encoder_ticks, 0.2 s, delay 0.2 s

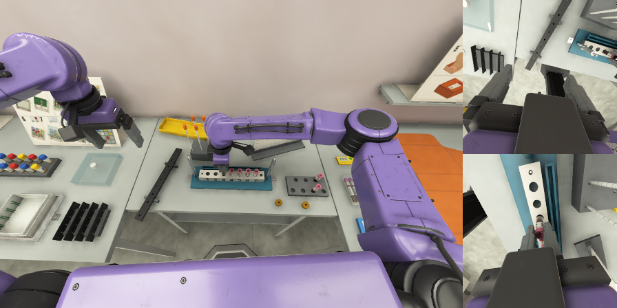R joints 91 18 81 100 -61 -97 25, 434 13 100, 0 0 -100, 100 -7 0, 17. L joints 152 64 45 118 -27 -111 81, 415 283 290, 0 0 -100, 0 -100 0, 94. Torso joints 804. Base. Head -3 56. Camera 121 -3 648, 56 -3 -83, -5 -100 0
3085,2257,2967,3181,1357,943,2332,17,3776,2778,2563,3393,1740,781,2964,94,804,0,0,2048,2017,2686

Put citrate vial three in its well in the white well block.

3077,2255,2962,3176,1346,950,2327,12,3776,2778,2563,3393,1740,781,2964,94,804,0,0,2048,2017,2685
